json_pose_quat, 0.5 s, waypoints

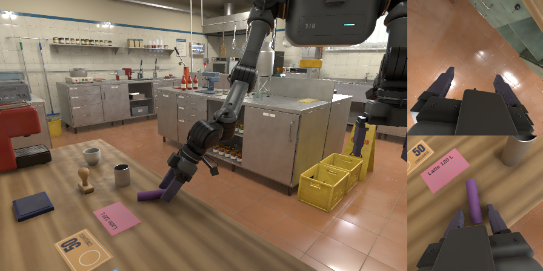R 598 -462 20, 30 -50 -82, -86 -52 0, 56. L 528 84 183, 0 0 -100, 0 -100 0, 94. Base. Camera 1170 -174 392, -91 -27 -30, -29 96 1
{"right": {"position": [0.598, -0.462, 0.020], "rotation": [0.150, 0.830, -0.469, 0.263], "gripper": 0.056}, "left": {"position": [0.528, 0.084, 0.183], "rotation": [0.000, 1.000, 0.000, 0.000], "gripper": 0.094}, "base": [0.000, 0.000, 0.000]}

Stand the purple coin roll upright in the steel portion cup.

{"right": {"position": [0.599, -0.462, 0.020], "gripper": 0.006}}
